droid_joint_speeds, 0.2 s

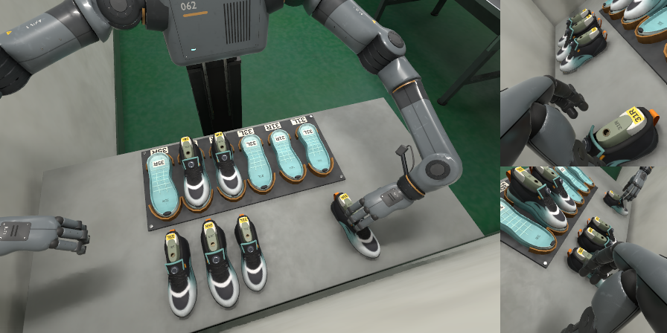R joints 33 79 -32 63 -67 91 82, 513 -464 234, -1 -14 -99, 9 99 -14, 73, tips 17 2 123, 28 91 125, 6 91 125, -17 91 121. L joints 47 51 -47 49 -69 74 90, 618 274 112, -1 0 -100, -16 99 0, 70, tips 16 -3 124, 27 -90 125, 6 -90 125, -16 -90 121. Torso joints 737. Base. Camera 755 -109 796, -47 15 -87, 29 96 1

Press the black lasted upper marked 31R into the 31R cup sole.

[0.00, 0.00, 0.00, 0.01, 0.00, 0.00, 0.01, 0.24, 0.000, 0.000, 0.000, 0.000, 0.000, 0.000, 0.000, 0.000, 0.000, 0.000, 0.000, 0.000, 0.04, -0.34, -0.08, -0.56, -0.01, -0.09, -0.36, 0.27, 0.000, 0.000, 0.000, 0.000, 0.000, 0.000, 0.000, 0.000, 0.000, 0.000, 0.000, 0.000, 0.000, 0.000, 0.000, 0.00]
